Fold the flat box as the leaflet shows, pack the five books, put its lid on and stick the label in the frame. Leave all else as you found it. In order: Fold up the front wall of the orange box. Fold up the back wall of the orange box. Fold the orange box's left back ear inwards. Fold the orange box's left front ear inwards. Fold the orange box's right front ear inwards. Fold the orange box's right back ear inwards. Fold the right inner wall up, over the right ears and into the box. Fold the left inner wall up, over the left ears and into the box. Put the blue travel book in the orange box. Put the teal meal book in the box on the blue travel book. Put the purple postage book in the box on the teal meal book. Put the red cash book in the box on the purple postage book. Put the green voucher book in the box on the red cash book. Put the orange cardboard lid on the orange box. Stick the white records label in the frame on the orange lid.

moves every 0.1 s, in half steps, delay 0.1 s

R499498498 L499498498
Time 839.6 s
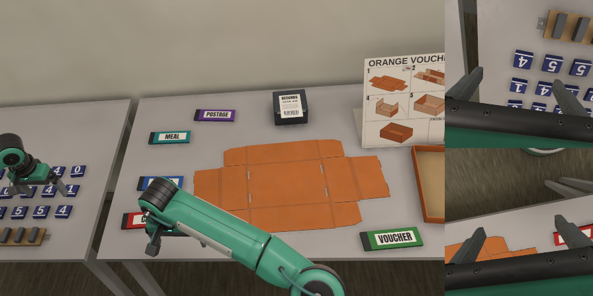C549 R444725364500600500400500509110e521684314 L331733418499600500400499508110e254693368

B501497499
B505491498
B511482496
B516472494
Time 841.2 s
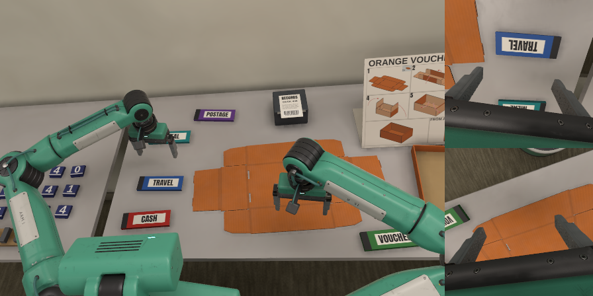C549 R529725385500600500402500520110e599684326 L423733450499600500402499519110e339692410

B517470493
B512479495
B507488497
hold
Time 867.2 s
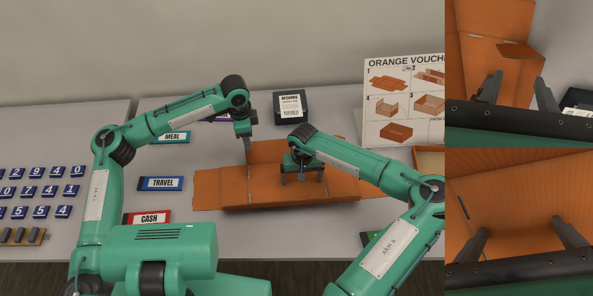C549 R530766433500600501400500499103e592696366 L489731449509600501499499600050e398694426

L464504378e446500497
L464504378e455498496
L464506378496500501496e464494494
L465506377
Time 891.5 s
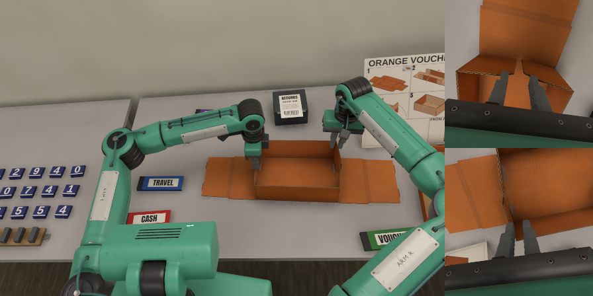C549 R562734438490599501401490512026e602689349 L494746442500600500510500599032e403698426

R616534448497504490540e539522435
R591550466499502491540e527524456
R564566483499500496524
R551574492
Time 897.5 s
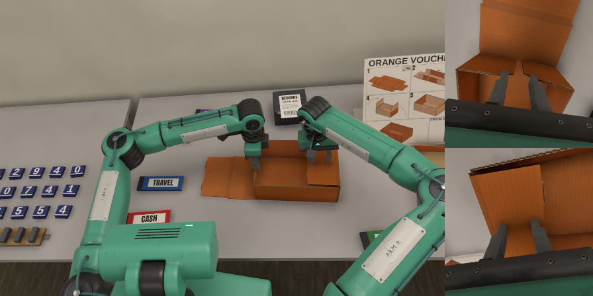C549 R545743435513599498402514513048e592684361 L495746442500600500510500599032e403698426

R529498496501500504530
R529500496500500507500
R528504497501500512500
R519522499504500529500
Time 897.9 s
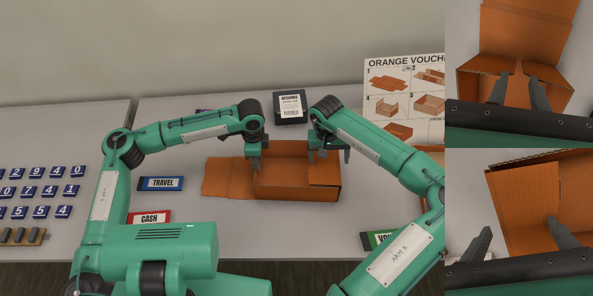C549 R551743434509600498401509513089e596685358 L495746442500600500510500599032e403698426

R509538499507500547479e543548457
R504546499506500545500e538552460
R501546502504500529464e524544478
R503546500501500504500e506522498
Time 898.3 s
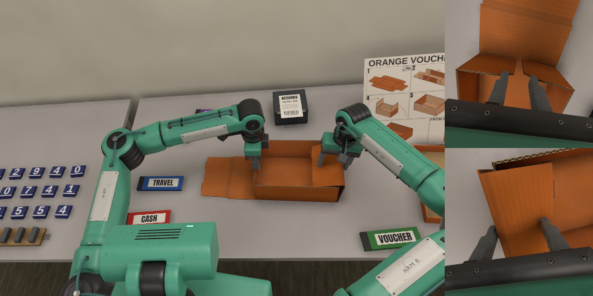C549 R553749434480598503403480513060e603693350 L495746442500600501510499599032e403698426

R506544501497500482485
R509534499495500469500
R510534497496500464500
R506536498496500471500
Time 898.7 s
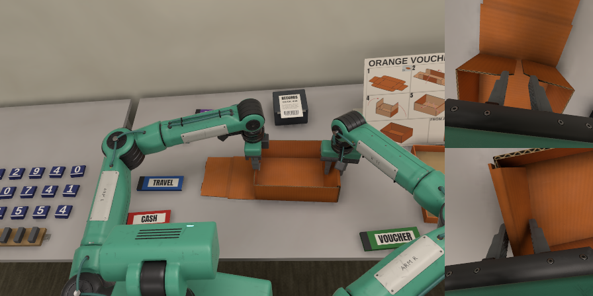C549 R555758433493600501401492513033e603695351 L495746442500600500510500599032e403698426

R500534500498500480486
R507526500
R516522498498500494490
R518520497498500494490
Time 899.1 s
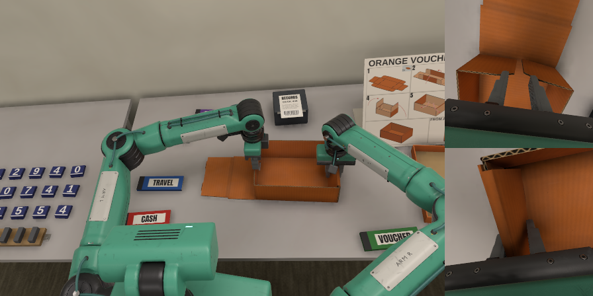C549 R555761433501600500401501513023e601694354 L494746442500600501510499599032e403698426

R519520496498500494490
R518518497498502497490
R514516499502502499492
R511514502515500497494
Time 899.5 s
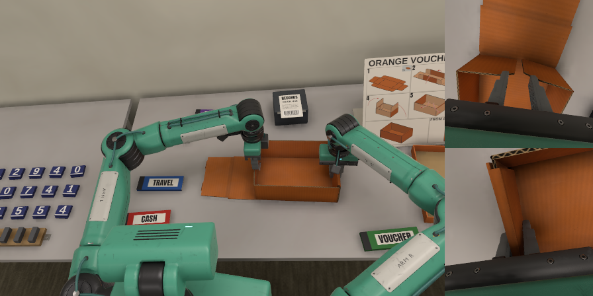C549 R556761433499600501401499513011e602695353 L494746442500600500510500599032e403698426

R509512506525500494495
R508510504522500496495
R508510501512500499495
hold
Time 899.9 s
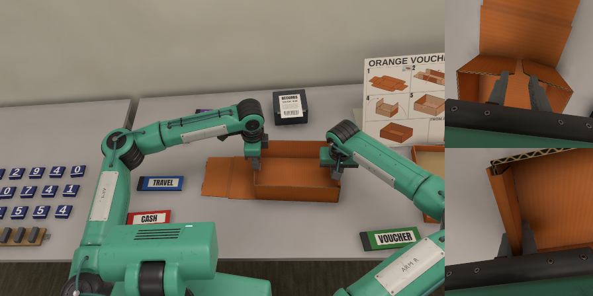C549 R557761434501599511401500513009e604696349 L494746442500600500510500599032e403698426

hold
R510510503520502490510
R512512506530504480506e510496480
R514520505525504477500e503494493
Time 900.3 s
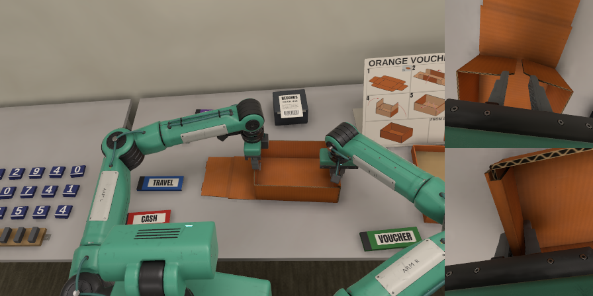C549 R558762434506598518401503514019e604696348 L494746442500600500510500599032e403698426

R508522504510504480500
R508532501
R508544501501502494500
R507548500
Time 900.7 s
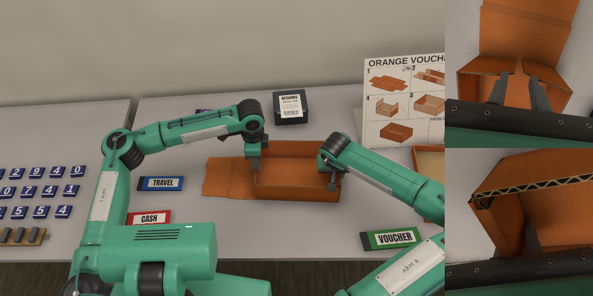C549 R558763435515596525402511516018e604695348 L494746442500600501510499599032e403698426

R507548500
hold
R507546500501502494507
hold
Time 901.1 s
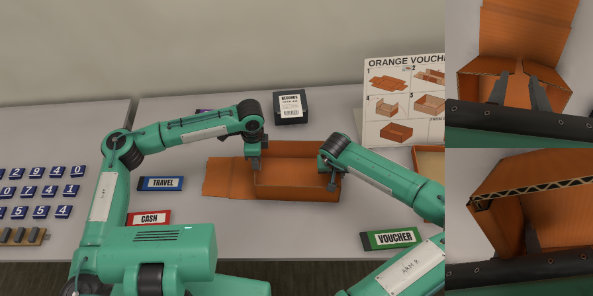C549 R558763435514596525402511516017e604695348 L494746442500600501510499599032e403698426

R506542501501502494526
R504532502
R505524504
R504524505
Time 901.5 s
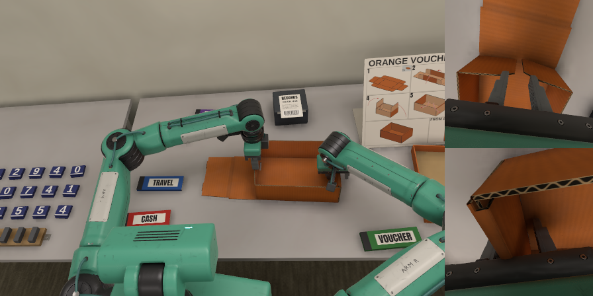C549 R559764434515596523402512516044e604695349 L494746442500600501510499599032e403699426

R504524505
hold
hold
L509516499
L515506497499500498510
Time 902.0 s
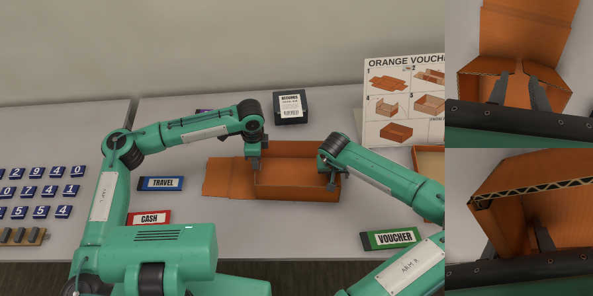C549 R559763435516596524402512516044e604695348 L494746442500600501510500599032e404698426

L513476498
L503452500500496500518
L482458503498466501500e488476497
L465480503497434500510e467482499
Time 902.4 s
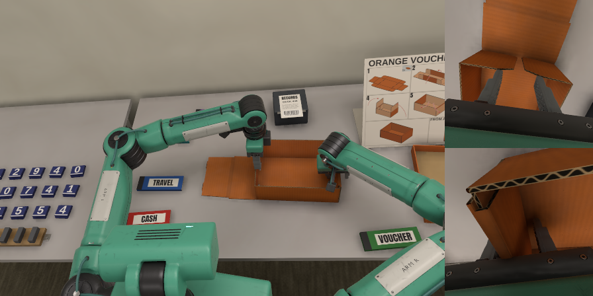C549 R559763435516596524402512516044e604695348 L496739442500600500506500600051e404695425

L453496507497420500500e453488500
L453500507497416500510
L454500508497416500500
L454500508497416500510
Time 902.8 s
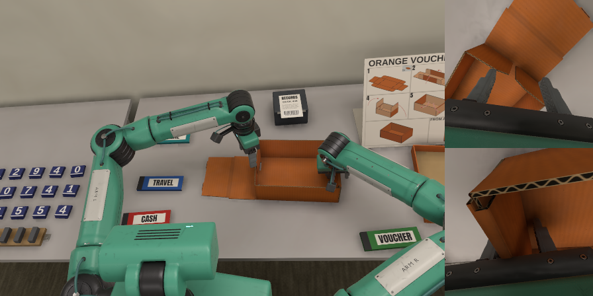C549 R559763435516596524402513516044e604695348 L488738443501600499457501590071e397693425

L453502507497416500500e449490495
L455502506499416498510
L456500507499418498500
L459500508499422498500
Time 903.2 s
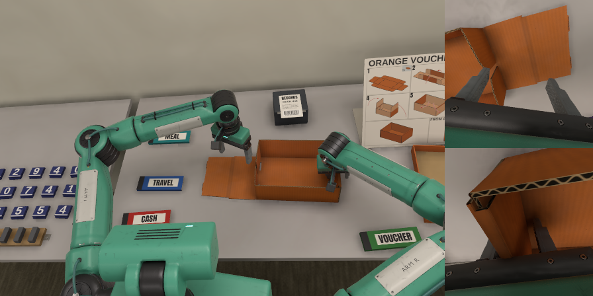C549 R559763435516596524402512516044e604695348 L478738444503600499412503547091e386691425

L475500506499450498500
hold
L500502500
hold
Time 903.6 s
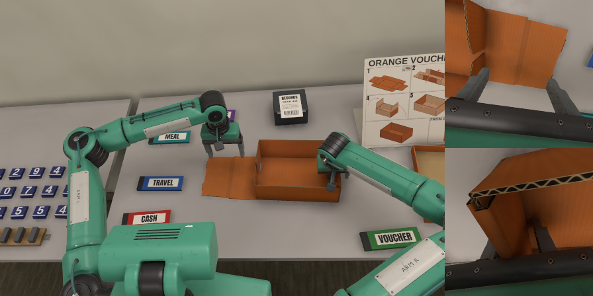C549 R559763435516596524402512516044e604695348 L472738445505600500401505512091e380691424

L496506501500500500505
L477532502
L455560503500500500504e459528498
L444574504e449532495
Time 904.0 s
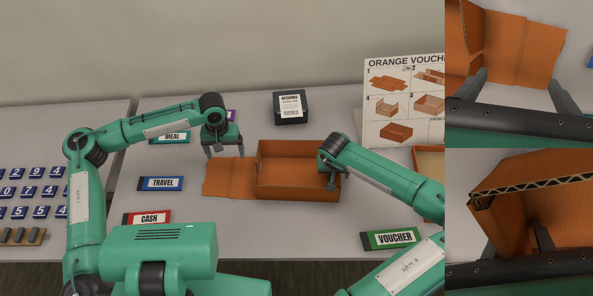C549 R559763435516596524402513516044e604695348 L469743446504600500401504512100e375694423

L448574503e454534494
L470576502e472538498
L493572500e495534504
L503560498
